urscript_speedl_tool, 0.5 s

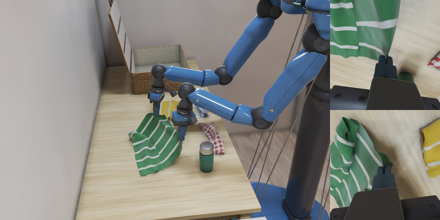R -94 816 1327, -14 99 -7, 26 11 96, 2. L 25 820 1116, -13 99 -8, 97 14 20, 2. Base. Camera 926, -3 52 86, 100 6 0

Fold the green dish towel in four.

speedl(in_tool([0.033, -0.028, -0.176, 0.40, 0.38, -0.03]), a=5) # right
rq_move(255) # right
speedl(in_tool([-0.017, -0.033, -0.171, 0.54, -0.19, 0.04]), a=5) # left
rq_move(255) # left
set_base([0.000, 0.000, 0.000])
